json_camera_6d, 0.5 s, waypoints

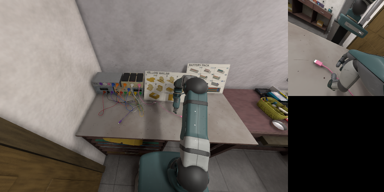R 286 131 850, 16 72 68, -40 67 -62, 14, tips 18 26 106, 17 67 108, 7 44 74. Base. Camera 757, 0 -68 -74
{"arm": {"position": [0.286, 0.131, 0.850], "rotation": [0.903, 0.173, -0.394, -0.400, 0.674, -0.621], "gripper": 0.014, "thumb": [0.018, 0.026, 0.106], "index": [0.017, 0.067, 0.108], "middle": [0.007, 0.044, 0.074]}, "base": [0.000, 0.000, 0.000]}

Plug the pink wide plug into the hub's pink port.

{"arm": {"position": [0.293, 0.131, 0.842], "rotation": [0.725, 0.280, -0.629, -0.601, 0.704, -0.380], "gripper": 0.015, "thumb": [0.018, 0.025, 0.106], "index": [0.017, 0.068, 0.108], "middle": [0.007, 0.044, 0.074]}, "base": [0.000, 0.000, -0.001]}
